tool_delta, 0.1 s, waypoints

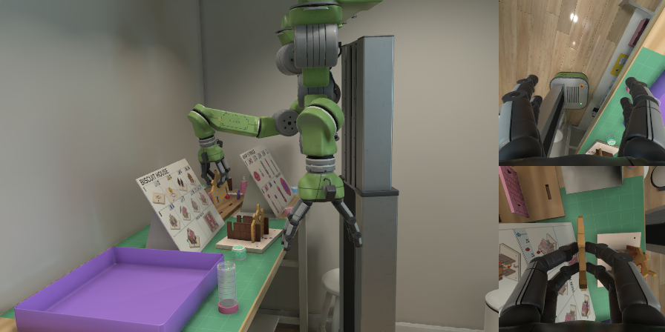R -126 310 1541, 18 97 19, 91 -9 -40, 3, tips 18 -9 146, 18 10 146, -18 10 146, -18 -8 146. L 141 306 864, 0 100 0, -100 0 -5, 126, tips 18 74 147, 18 -74 147, -18 -74 147, -18 74 147. Base. Camera 496, -1 16 99, 100 3 0

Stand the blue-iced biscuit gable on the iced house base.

R461540504504488500497t500511495i500482492m500481491r500520490 L499500500500500500500 B500500500
